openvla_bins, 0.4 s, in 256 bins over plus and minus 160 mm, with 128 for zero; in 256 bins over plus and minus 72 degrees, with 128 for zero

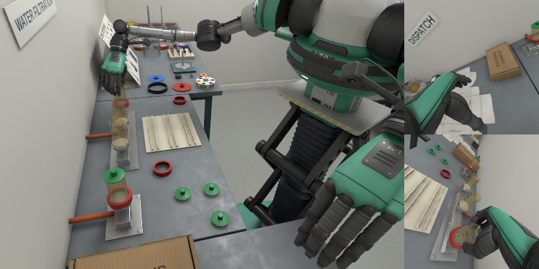R -316 -173 960, -13 80 58, -4 58 -81, 39, tips 15 20 124, 21 74 125, 4 74 125, -12 68 121, -28 70 109. L 180 120 348, -4 80 59, 82 -31 48, 96, tips 15 12 123, 21 -106 124, 4 -106 125, -13 -107 122, -28 -104 102. Camera 585, 3 -80 -60

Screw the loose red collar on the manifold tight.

128 128 128 128 128 128 103 128 122 129 128 131 129 128 130 129 128 128 128 128 128 128 128 128 128 128 128 128 255 128 128 128 128 128 128 128 128 128 128 128 128 128 128 128
